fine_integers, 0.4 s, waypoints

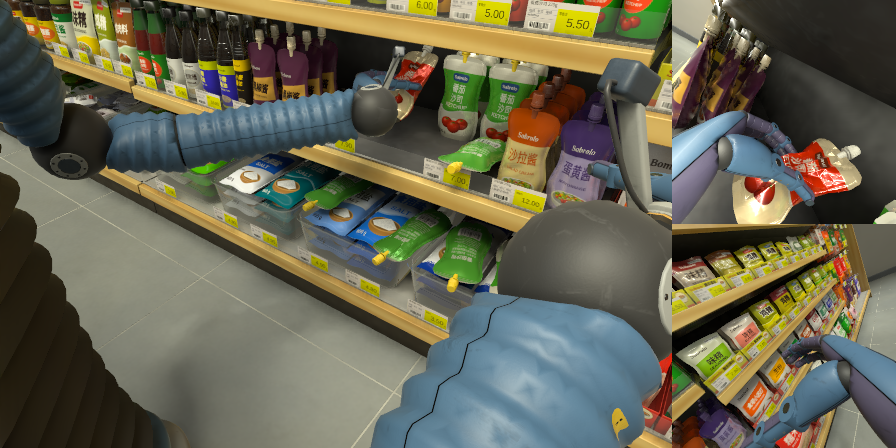R 798 -17 658, 45 86 -26, 89 -46 0, 116, tips 15 -27 139, 23 111 142, 6 111 142, -11 111 137. L 730 674 509, 76 62 -20, 64 -77 2, 42, tips 14 2 143, 22 -55 141, 6 -57 142, -11 -57 138. Camera 468 -317 866, 10 81 -58, 99 -13 -2
79754,-1744,65760,-17848,-10795,-13714,11620,1504,-2702,13872,2304,11070,14224,606,11095,14215,-1054,11149,13747,72973,67442,50856,-20190,-7437,-16628,4241,1418,157,14311,2239,-5513,14079,648,-5656,14175,-1065,-5746,13803

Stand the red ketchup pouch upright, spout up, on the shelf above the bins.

79742,-1763,65708,-17838,-10795,-13725,11620,1502,-2701,13872,2305,11069,14224,606,11094,14215,-1056,11148,13747,69856,62028,50916,-20202,-7442,-16616,2764,1522,-534,14475,2205,-5221,13973,631,-5483,14082,-1077,-5385,13657
